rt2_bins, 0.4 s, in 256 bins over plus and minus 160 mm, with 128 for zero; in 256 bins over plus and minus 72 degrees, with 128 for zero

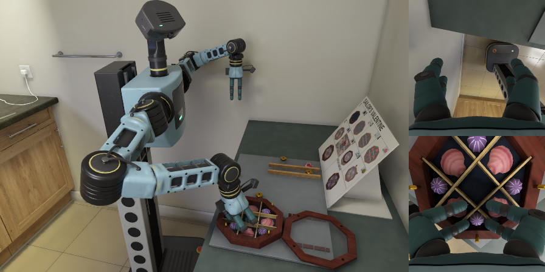R 340 -323 31, 19 14 -97, 57 -82 -1, 26, tips 19 -21 109, 19 21 109, -19 21 109, -19 -21 109. L 322 359 221, 0 0 -100, 0 -100 0, 112, tips 19 66 131, 19 -66 131, -19 -66 131, -19 66 131. Base. Camera 330 -999 662, -11 89 -44, 99 11 -4

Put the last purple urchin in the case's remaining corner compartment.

0 128 127 144 128 128 128 195 128 128 128 128 128 128 128 128 128 128 128 128 128 128 128 128 128 128 0 128 128 128 128 128 128 128 128 128 128 128 128 128 128 128
